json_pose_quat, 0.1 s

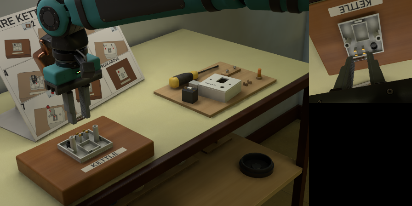R 675 144 108, 0 0 -100, 3 100 0, 25. Camera -66 643 577, 64 -62 -46, -72 -70 -5
{"arm": {"position": [0.675, 0.144, 0.108], "rotation": [0.000, -0.017, -1.000, -0.001], "gripper": 0.025}}

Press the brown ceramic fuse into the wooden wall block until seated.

{"arm": {"position": [0.675, 0.143, 0.108], "gripper": 0.021}}
